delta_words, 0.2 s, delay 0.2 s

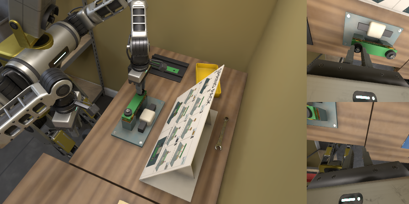R -229 627 396, 0 100 0, -6 0 -100, 25. L -35 696 636, 0 100 0, -39 0 -92, 21. Base. Camera 823, 2 78 63, 100 -2 0

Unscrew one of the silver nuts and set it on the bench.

R right 0 L down 1 away 1 cw 54 B500500500
